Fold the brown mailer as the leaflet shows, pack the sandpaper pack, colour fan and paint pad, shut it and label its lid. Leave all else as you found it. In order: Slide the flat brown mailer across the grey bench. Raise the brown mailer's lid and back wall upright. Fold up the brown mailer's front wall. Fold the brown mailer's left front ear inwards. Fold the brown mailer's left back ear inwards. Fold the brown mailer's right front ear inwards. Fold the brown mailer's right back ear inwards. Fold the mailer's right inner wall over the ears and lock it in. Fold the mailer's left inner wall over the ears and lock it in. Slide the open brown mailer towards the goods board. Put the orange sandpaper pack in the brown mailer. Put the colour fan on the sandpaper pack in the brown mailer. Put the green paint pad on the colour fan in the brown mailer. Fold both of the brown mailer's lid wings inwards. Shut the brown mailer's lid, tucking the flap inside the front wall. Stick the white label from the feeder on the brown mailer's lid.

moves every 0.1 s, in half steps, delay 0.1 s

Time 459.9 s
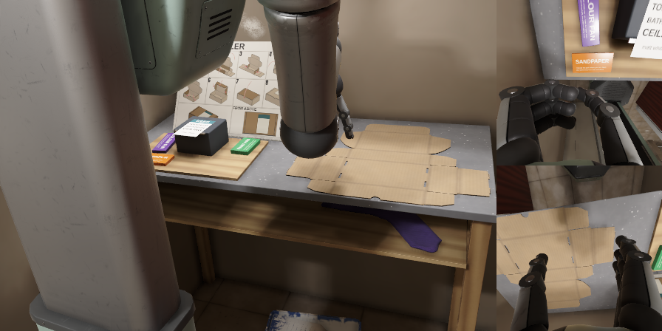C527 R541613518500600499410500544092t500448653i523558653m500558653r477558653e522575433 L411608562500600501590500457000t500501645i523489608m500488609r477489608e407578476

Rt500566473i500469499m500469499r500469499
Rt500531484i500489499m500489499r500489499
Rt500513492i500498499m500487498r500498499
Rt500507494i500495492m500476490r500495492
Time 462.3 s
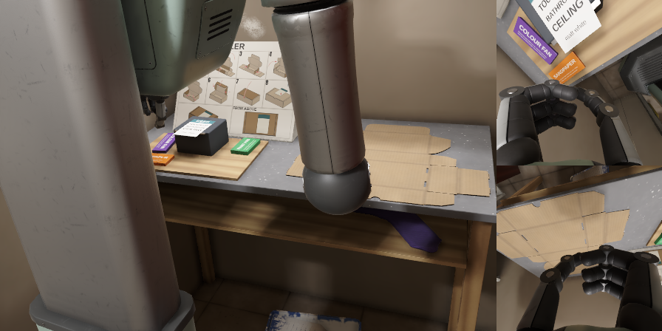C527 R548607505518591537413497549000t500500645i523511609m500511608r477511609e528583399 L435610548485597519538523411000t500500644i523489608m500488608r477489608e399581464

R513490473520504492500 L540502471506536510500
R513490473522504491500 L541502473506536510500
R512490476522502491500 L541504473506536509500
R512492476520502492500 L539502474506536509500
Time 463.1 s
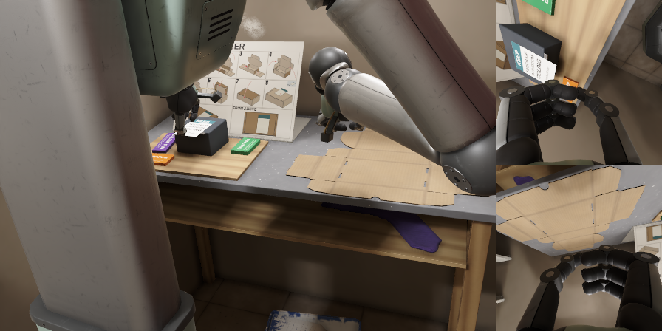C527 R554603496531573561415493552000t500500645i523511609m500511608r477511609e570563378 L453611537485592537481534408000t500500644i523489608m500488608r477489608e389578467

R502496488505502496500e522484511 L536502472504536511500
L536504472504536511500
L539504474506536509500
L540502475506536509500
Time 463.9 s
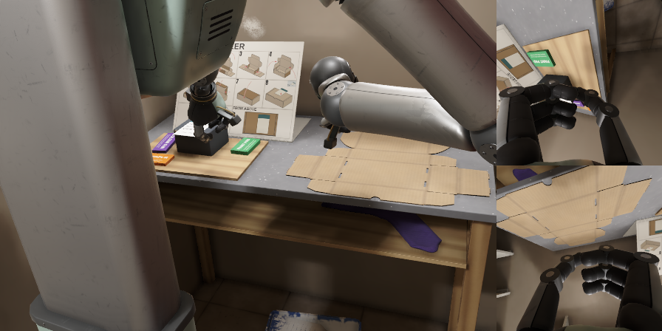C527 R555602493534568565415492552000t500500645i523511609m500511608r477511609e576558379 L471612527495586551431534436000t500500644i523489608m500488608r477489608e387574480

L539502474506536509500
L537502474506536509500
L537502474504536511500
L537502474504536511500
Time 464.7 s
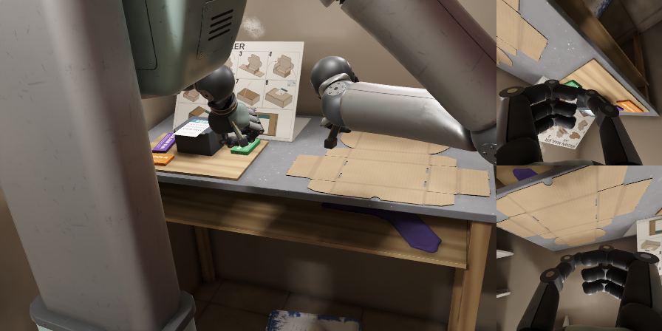C527 R555602493534568565415492552000t500500645i523511609m500511608r477511609e576558379 L488614517511581557405525481000t500500644i523489608m500488608r477489608e395570492

hold
L499498498500500500500
hold
R495496498
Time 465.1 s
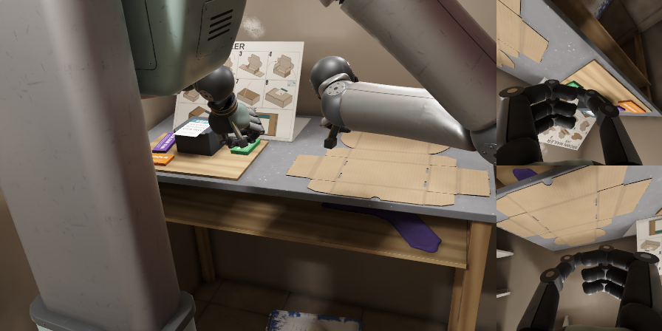C527 R555602493534568565415492552000t500500645i523511609m500511608r477511609e577558379 L488614516511582557405525482000t500500644i523489608m500488608r477489608e395570492

hold
hold
hold
B504501504
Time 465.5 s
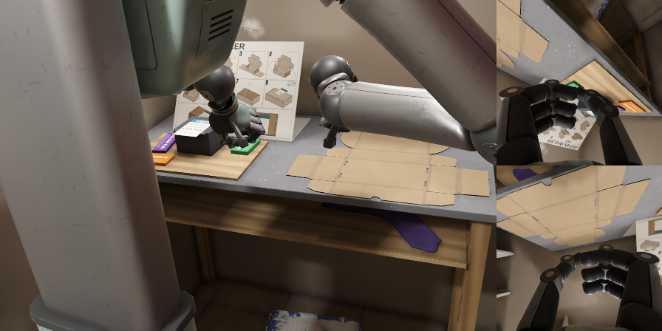C527 R555602493533568565415492552000t500500645i523511609m500511608r477511609e576558379 L488614516511582557405525482000t500500644i523489608m500488608r477489608e395570492

B515502514
R498500501 B528504527
B539506537
B547507544
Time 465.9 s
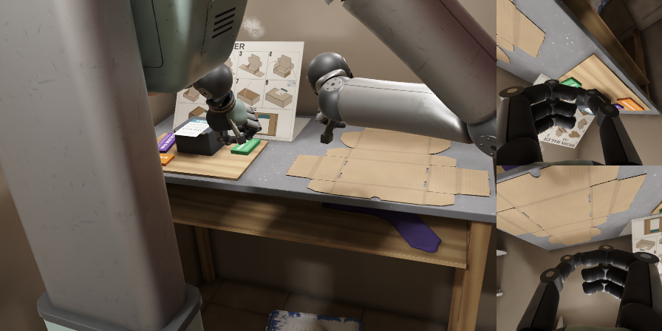C527 R553601501531568567413492548000t500500645i523511609m500511608r477511609e579558390 L485613522509581558406525478000t500500644i523489608m500488608r477489608e394570495

B548507544
B544507541
B535506533
B521503521
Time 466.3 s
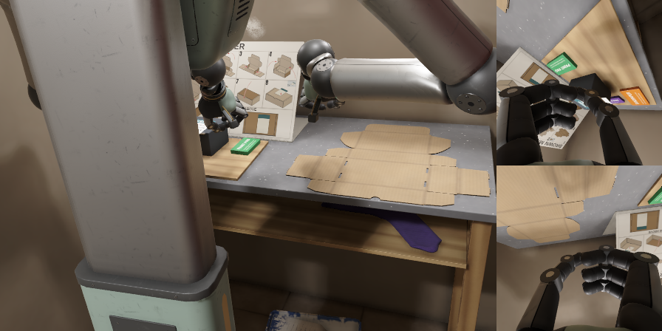C527 R546602536522568570407492537000t500500645i523511609m500511608r477511609e586558426 L476614547501582557409525466000t500500644i523489608m500488608r477489608e388570506

B508501509
hold
hold
hold
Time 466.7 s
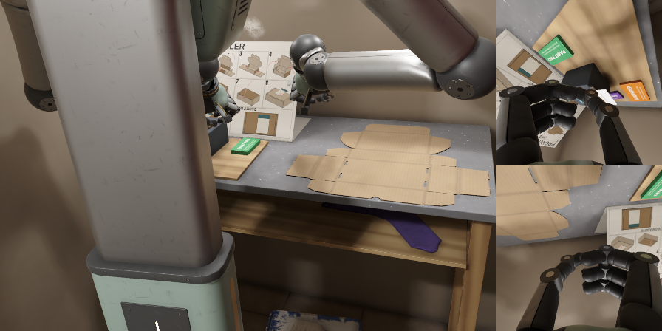C527 R542602543519568571406492533000t500500645i523511609m500511608r477511609e587558436 L472613552499582558411525463000t500500644i523489608m500488608r477489608e386570508

hold
hold
hold
hold
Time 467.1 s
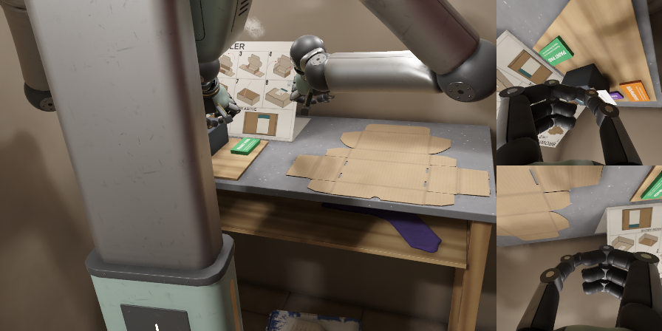C527 R542602543519568570406492533000t500500645i523511609m500511608r477511609e587558436 L472614552499582558411525463000t500500644i523489608m500488608r477489608e386570508

hold
hold
hold
R499498504
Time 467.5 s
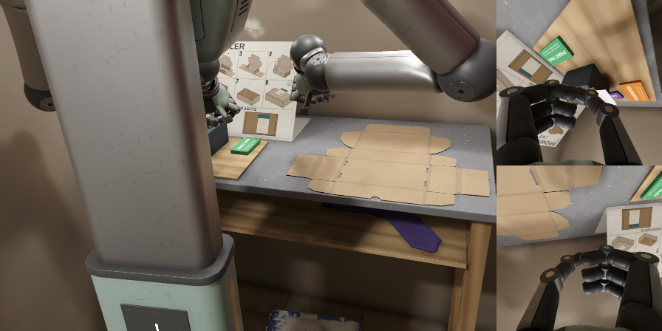C527 R542602543519568571406492533000t500500645i523511609m500511608r477511609e587558436 L472613552499582558411525463000t500500644i523489608m500488608r477489608e386570508

R498498511504496497500e505496507
R499498518507490495500e513488514
R499498527508486490500e518482519
R500500535510482490500e520476523
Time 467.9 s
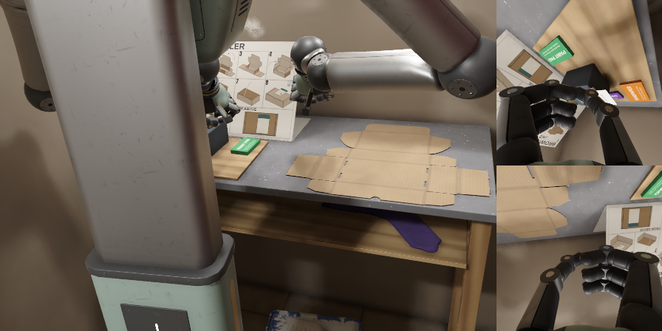C527 R542602546518566573405493530000t500500645i523511609m500511608r477511609e588557438 L472614552499582558411525463000t500500644i523489608m500488608r477489608e386570508

R503502540512478490500e527470526
R505508542510474490500e531462529
R511514539506472489500e535454528
R520522533503470491500e535448528
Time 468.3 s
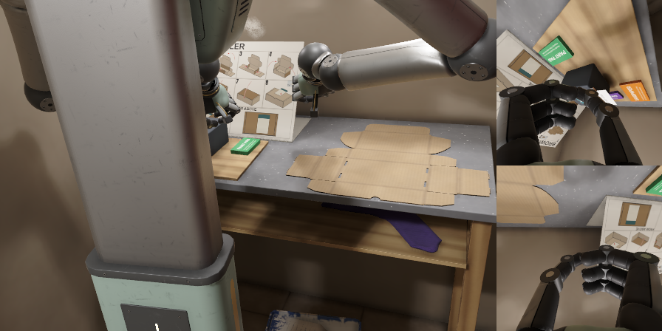C527 R543603555511559580401500514000t500500645i523511609m500511608r477511609e594551443 L472614552499582558411525463000t500500644i523489608m500488608r477489608e386570508

R533530527499470492500e537442526
R549536516493470493500e536436522
R567542501485474496500e535432516
R589544487478480500500e534430510
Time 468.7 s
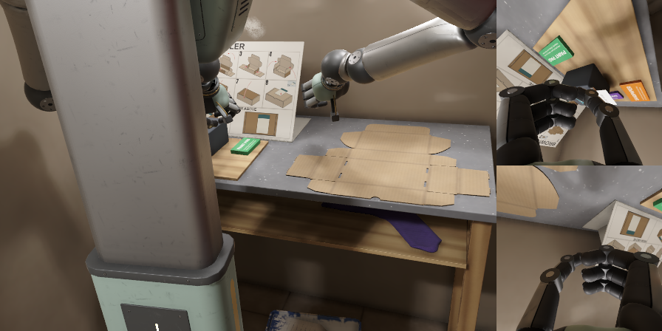C527 R550609561497559581400506492000t500500645i523511609m500511608r477511609e601539449 L472614552499582558411525463000t500500644i523489608m500488608r477489608e386570508

R607542471470486503500e531430503
R622536455465494506500e526430500
R630524441463504510500e521436494
R636514428462512513500e518440487
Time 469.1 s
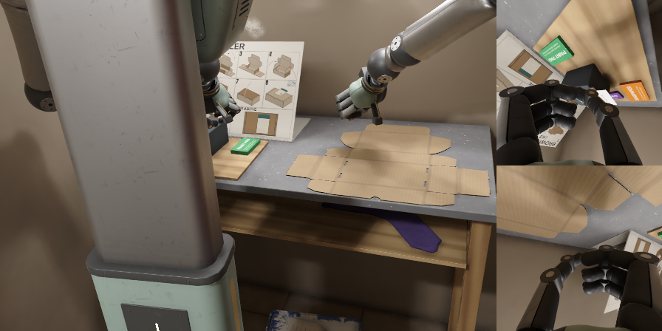C527 R572619555488574566402501481000t500500645i523511609m500511608r477511609e608524449 L472614552499582558411525463000t500500644i523489608m500488608r477489608e386570508

R630504417460518515500e513450483
R617492413462522517500e511454480
R604484411464526516500e508458478
R589478414469528518500e504468477
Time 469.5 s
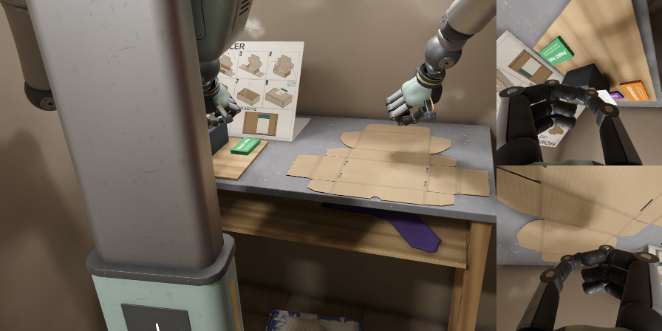C527 R600621537486588545401486496000t500500645i523511609m500511608r477511609e611511444 L472614552499582558411525463000t500500644i523489608m500488608r477489608e386570508

R572476421474528517500e505476483
R556478427478526516500e503478483
R541478442482524513500
R527482455486518511500
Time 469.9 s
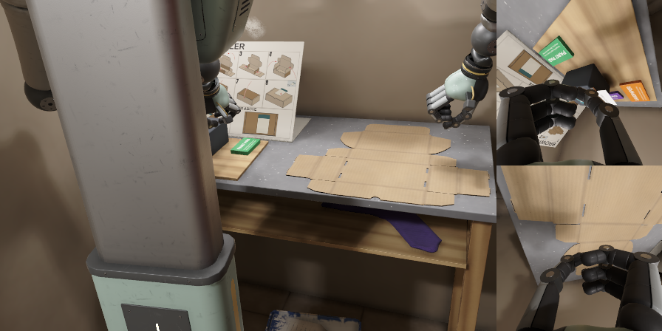C527 R617617519482594530405475520000t500500645i523511609m500511608r477511609e612505438 L472614552499582558411525463000t500500644i523489608m500488608r477489608e386570508

R515488469491512508500
R507492485495506505500
hold
hold
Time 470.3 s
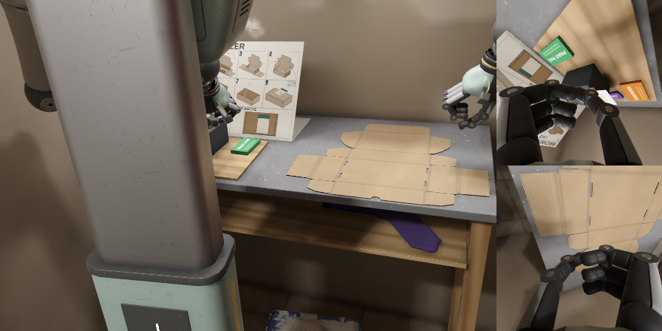C527 R622614512478594525410471532000t500500645i523511609m500511608r477511609e612504436 L472614552499582558411525463000t500500644i523489608m500488608r477489608e386570508

hold
hold
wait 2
R496498501
hold
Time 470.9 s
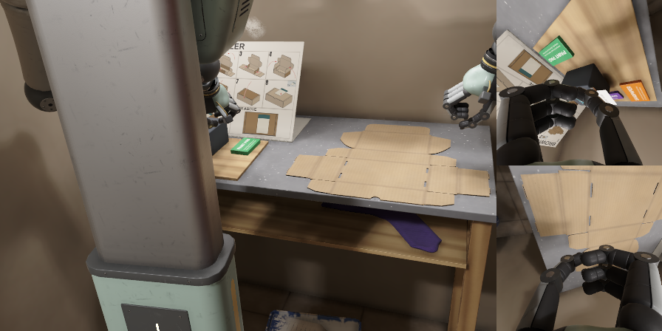C527 R622614512478594525410471532000t500500645i523511609m500511608r477511609e612504436 L472614552499582558411525463000t500500644i523489608m500488608r477489608e386570508

hold
R498496498
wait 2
L504500499
L518502501499506496500
L541504501499512492500
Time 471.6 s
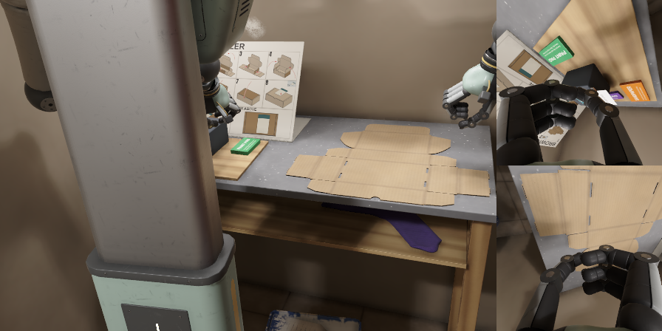C527 R622614512478594525410471532000t500500645i523511609m500511608r477511609e612504437 L472614552499582558411525463000t500500644i523489608m500488608r477489608e386570508

L565506501496518489500
L587506499496524487500
L607506496493530485500e557482547
L618506492491536483500e564476552
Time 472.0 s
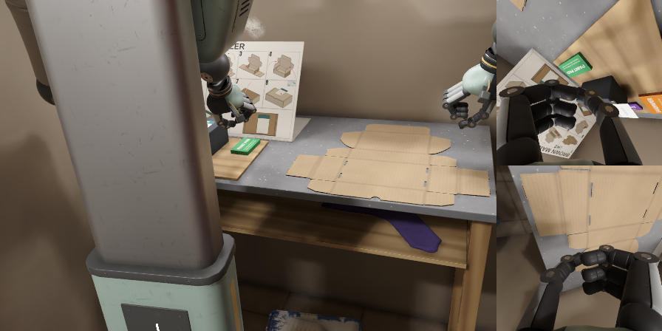C527 R622614512478594525410471532000t500500645i523511609m500511608r477511609e612504437 L487615552512582555409531474000t500500644i523489608m500488608r477489608e392568514

L621504485489540484500e568468555
L620502479488542488500e575458560
L611502475488544492500e579448559
L601502472487544494500e579440559
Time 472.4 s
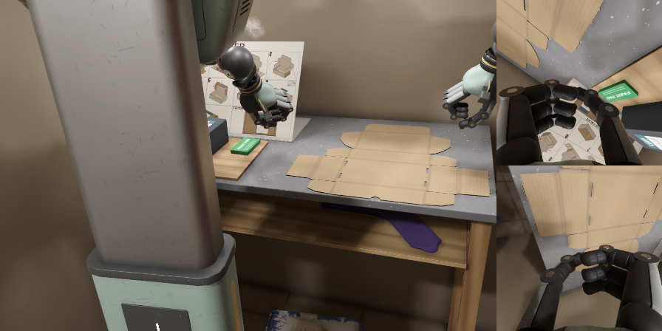C527 R622614512478594525410471532000t500500645i523511609m500511608r477511609e612503437 L514616549535583542408540498000t500500644i523489608m500488608r477489608e408561527

L585502475486544498500e581432555
L564500483485540505500e578424550
L545496492487534508500e576420542
L529494501488528512500e571422532
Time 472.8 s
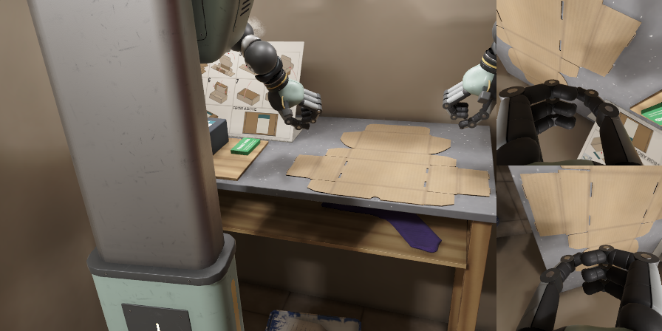C527 R622614512478594525410471532000t500500645i523511609m500511608r477511609e612503436 L534618543545586521412541523000t500500644i523489608m500488608r477489608e425547538

L515490507490524514500e565426523
L506486513492518514500e556432517
L501486516494514513500e548442510
L497486517496510511500e539452505
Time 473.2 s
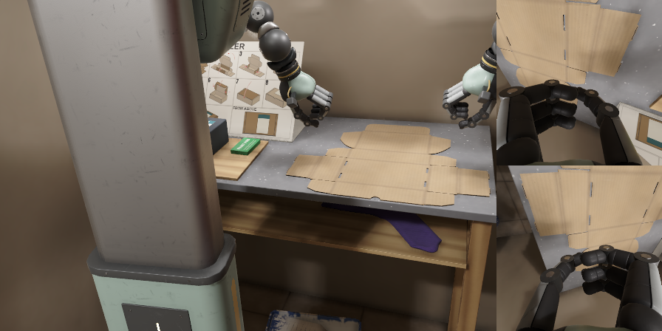C527 R622614512478594525410471532000t500500645i523511609m500511608r477511609e612503436 L539617544539592507413534537000t500500644i523489608m500488608r477489608e438531544

L496486515497506509500e531466501
L495490509497502507500e522478498
hold
hold
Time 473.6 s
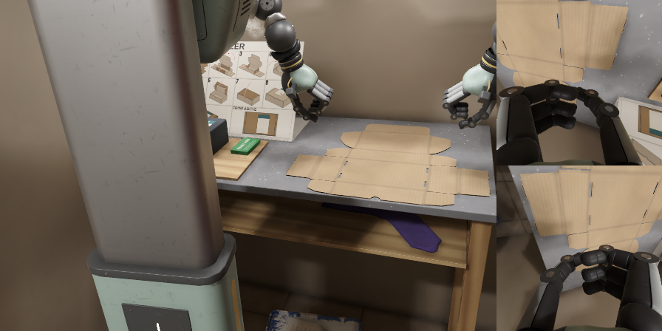C527 R622614512478594525410471532000t500500645i523511609m500511608r477511609e612503436 L538615547533594503413529540000t500500644i523489608m500488608r477489608e444523545

hold
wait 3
L495496497
hold
hold
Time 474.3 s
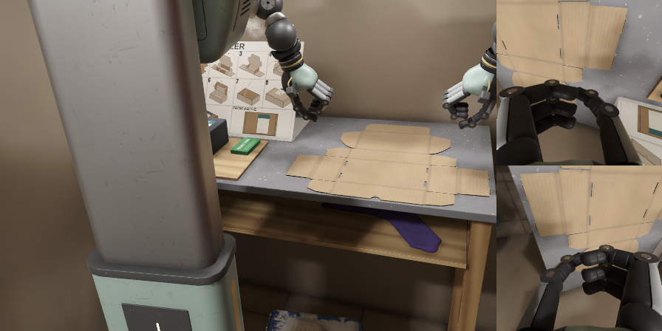C527 R622614512478594525410471532000t500500645i523511609m500511608r477511609e612503436 L538614547532595502413529540000t500500644i523489608m500488608r477489608e444523545

hold
R498500498 L498500498
R498512498e501514506 L498512498e504514497
R498528498e501530506 L498528498e504532497
R498540498e501544506 L498540498e504544497
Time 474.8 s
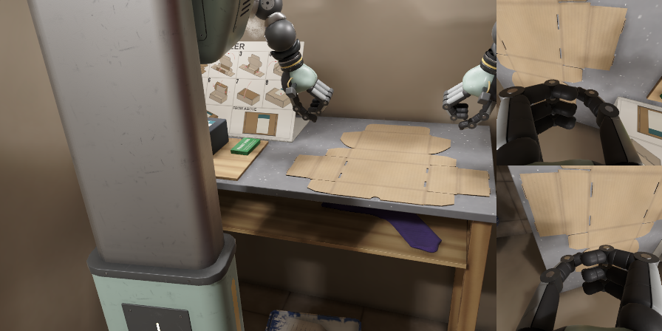C527 R622616512478594525410471532000t500500645i523511609m500511608r477511609e612504437 L538615547533595503413529540000t500500644i523489608m500488608r477489608e444524545

R498542498e501546504 L498542500e504544497
R496536499e500544502 L498538498e504540499
R496520499e500530502 L498522498e504526499
R498506498 L496506499
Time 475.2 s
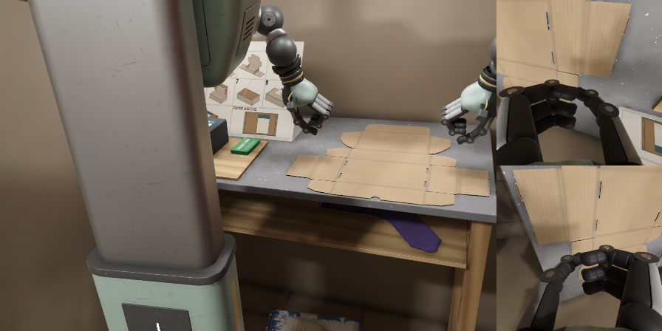C527 R622625512478594525410471532000t500500645i523511609m500511608r477511609e612514437 L538625547532595502413529540000t500500644i523489608m500488608r477489608e444533545

hold
hold
hold
hold
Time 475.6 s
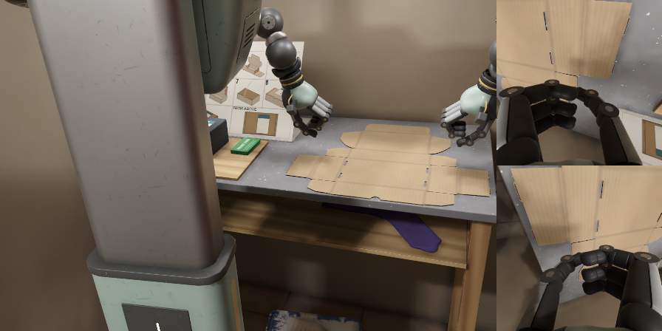C527 R622626512478594525410471532000t500500645i523511609m500511608r477511609e612515436 L538626547532595503413529540000t500500644i523489608m500488608r477489608e443534546

R496498501 L496500499
R491498506 L490498502 B500499497
R484496515500498500500 L483498507500498500500 B500498493
R482498524500496500500 L475498510500496500500 B500497490
R477498533500494498500 L468500514500494500500 B500496487
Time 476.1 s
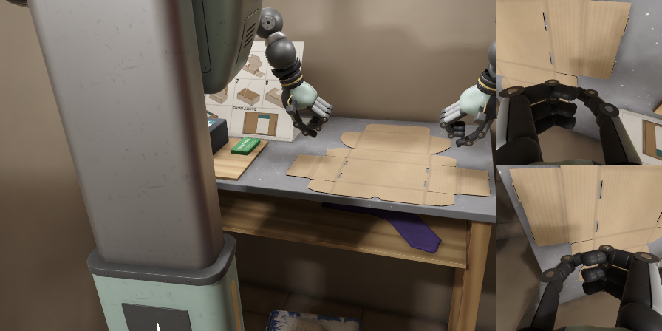C527 R621626512478594525410471532000t500500645i523511609m500511608r477511609e613515436 L538626547532595502413529541000t500500644i523489608m500488608r477489608e443534546

R471498538500492498500 L463498517500492500500 B500495483
R466496544502492500500 L457498521500492500500 B499494481
R465498545502492500500 L456498522500492500500 B499494480
R461496546500492500500 L454498521500492500500 B499494479
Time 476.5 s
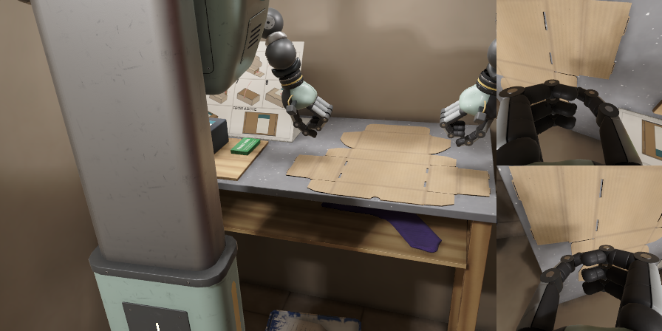C527 R621626513479594525410471532000t500500645i523511609m500511608r477511609e615517435 L538626547532595502413529540000t500500644i523489608m500488608r477489608e443535549

R463496548500492500500 L452498522500492500500 B500494478
R465498547500492500500 L454500523500492500500 B500494480
R466498543500492500500 L456500521500492500500 B500494481
R470498538500494500500 L462500518500494500500e469494509 B499495483
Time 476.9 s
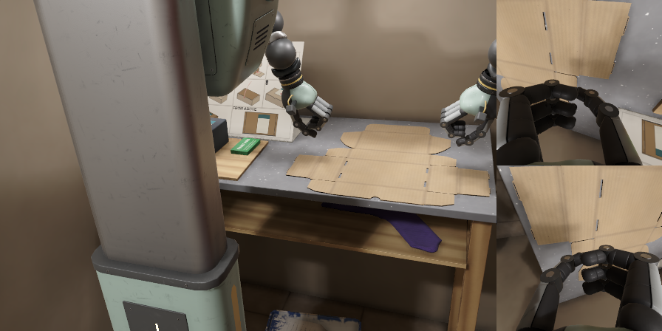C527 R621626513478594525410471532000t500500645i523511609m500511608r477511609e617519433 L538626547532595503413529540000t500500644i523489608m500488608r477489608e443535553

R474498531500494500500 L468498512500494500500 B499496485
R478496524 L474496511 B500496488
R484496516500498500500 L482498508500498500500 B500497492
R493498509500498500500 L491498505
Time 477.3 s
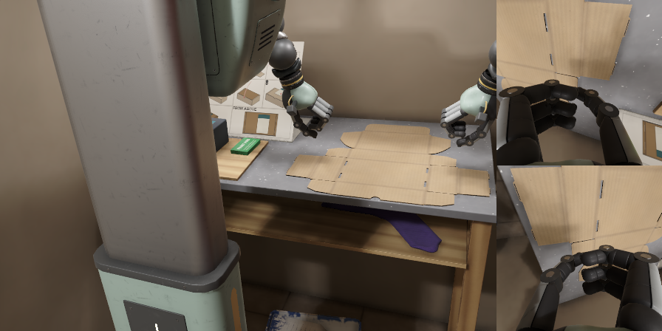C527 R622626512478594525410471532000t500500645i523511609m500511608r477511609e618520432 L538626546532595502413529541000t500500644i523489608m500488608r477489608e444534555

hold
L496498499
hold
R497498497
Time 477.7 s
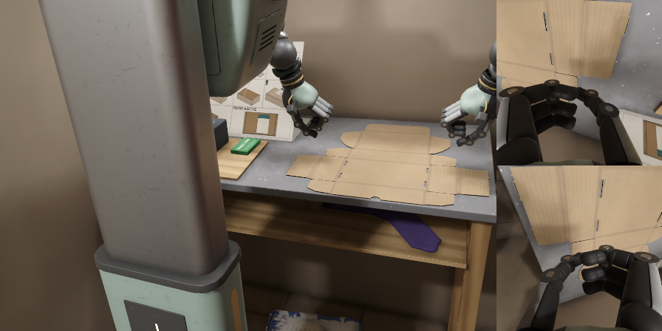C527 R622626513478594525410471532000t500500645i523511609m500511608r477511609e618520432 L538626547532595502413529541000t500500644i523489608m500488608r477489608e444534555

hold
hold
hold
R512514510501502496500 L507510514503500501500
